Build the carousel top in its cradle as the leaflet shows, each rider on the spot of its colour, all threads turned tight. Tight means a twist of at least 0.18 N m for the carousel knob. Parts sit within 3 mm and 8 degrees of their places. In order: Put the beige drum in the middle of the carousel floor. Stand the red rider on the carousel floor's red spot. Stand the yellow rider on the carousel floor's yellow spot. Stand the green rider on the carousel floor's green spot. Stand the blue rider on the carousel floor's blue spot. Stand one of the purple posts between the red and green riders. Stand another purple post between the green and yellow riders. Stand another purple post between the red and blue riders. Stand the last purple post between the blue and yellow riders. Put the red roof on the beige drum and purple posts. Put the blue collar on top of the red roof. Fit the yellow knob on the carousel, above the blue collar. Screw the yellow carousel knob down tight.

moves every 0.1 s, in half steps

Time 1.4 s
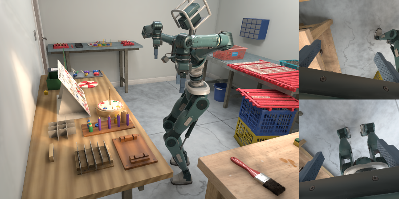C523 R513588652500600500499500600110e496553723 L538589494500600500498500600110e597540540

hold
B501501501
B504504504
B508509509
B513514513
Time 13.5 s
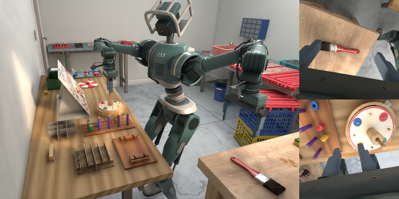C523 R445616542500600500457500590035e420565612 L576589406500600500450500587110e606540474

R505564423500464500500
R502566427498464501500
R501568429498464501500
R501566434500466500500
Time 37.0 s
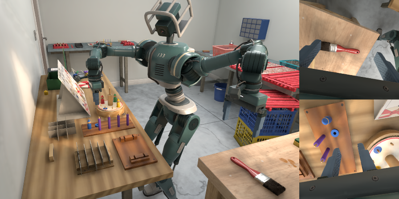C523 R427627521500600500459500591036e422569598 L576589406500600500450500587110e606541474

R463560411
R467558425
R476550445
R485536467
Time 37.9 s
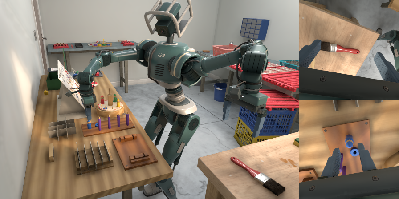C523 R421639506500600500459500591036e430577580 L576589406500600500450500587110e606541474

R498534501
R498550501
R500552500498500501500
R503546501
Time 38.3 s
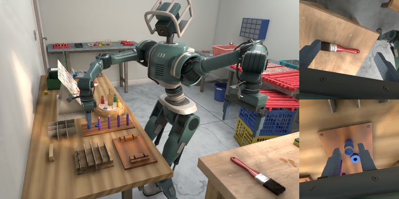C523 R421648506500600500459500591036e430582579 L576589406500600500450500587110e606541474

R500532500498500501464
R500520500
R500508500500500500500
R500502500
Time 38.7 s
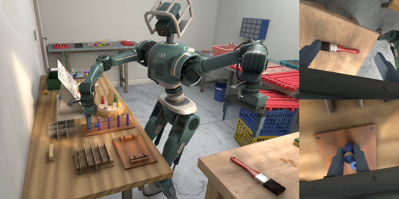C523 R421652506500600499459501591020e431585579 L576589406500600500450500587110e606541474

hold
hold
R501498502
R501484511
R504466525
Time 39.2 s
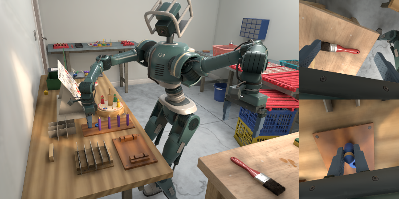C523 R421650507500600499459500591020e430584580 L576589406500600500450500587110e606541474

R509454552
R514450578e460460579
R521456595
R528464601
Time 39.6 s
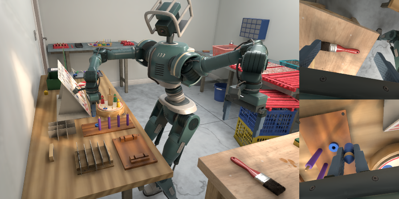C523 R424641524499600499459501591020e422577596 L576589406500600500450500587110e606541474

R535472601
R536478599
R538484593
R535490579
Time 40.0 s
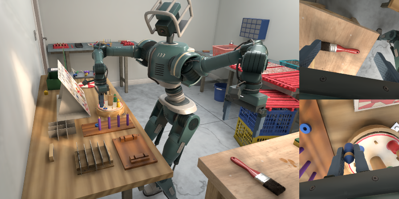C523 R432636544499600499459501591020e419573615 L576589406500600500450500587110e606541474

R525502552
R512512528
R506510511
R502504504
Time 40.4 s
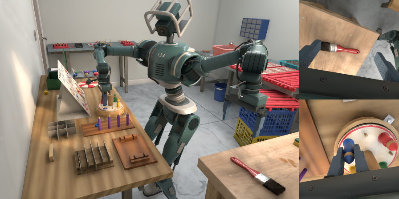C523 R434638549499600499459500591020e419574622 L576589406500600500450500587110e606541474

hold
hold
R499502498
R501506497
R502510499
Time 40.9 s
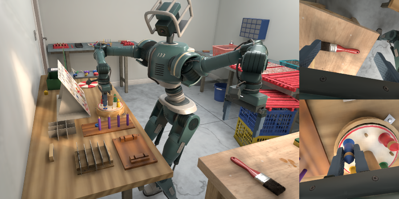C523 R434639549499600500459500591020e419574622 L576589406500600500450500587110e606541474

R502510499
R502510499
R500510500
R500510500
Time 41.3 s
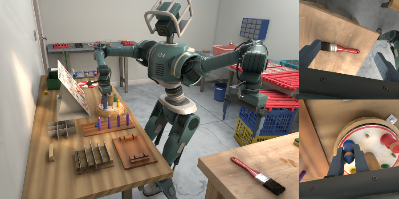C523 R435641549499600499459500591020e419575621 L576589406500600500450500587110e606541474

R500510500
R500510500
R500510500
R500508500
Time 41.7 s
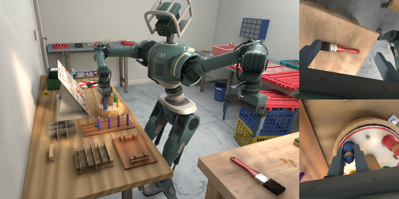C523 R435643549499600500459500591020e419576621 L576589406500600500450500587110e606541474

hold
hold
R500504500500500500513
hold
hold
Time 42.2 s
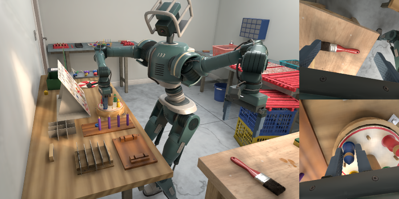C523 R435644549499600500459500591030e419576621 L576589406500600500450500587110e606541474

hold
R500486500
R499462498
R499442498
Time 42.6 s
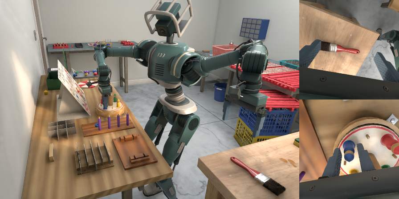C523 R434640549499600499459500591033e419575621 L576589406500600500450500587110e606541474

R498434501
R507442492
R522460473e502472465
R542476446
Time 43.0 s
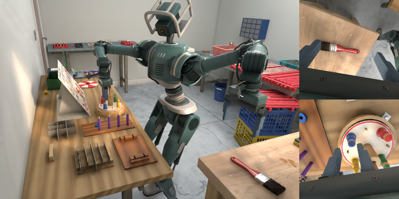C523 R437629546499600499459500591033e419569619 L576589406500600500450500587110e606541474

R555484424
R561492409
R564500406
R562508407
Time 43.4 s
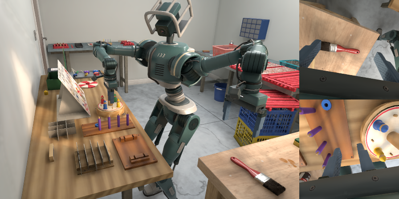C523 R449627529499600500459500591033e422568598 L576589406500600500450500587110e606541474

R558514409500500500500
R548522423
R534528448
R516526474
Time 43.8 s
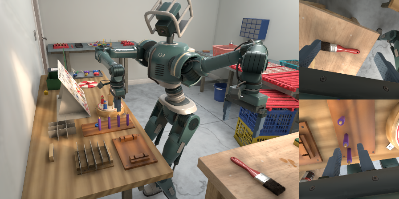C523 R459631513499600501459499591033e429570581 L576589406500600500450500587110e606541474

R504514491
hold
hold
R500512500499500498500
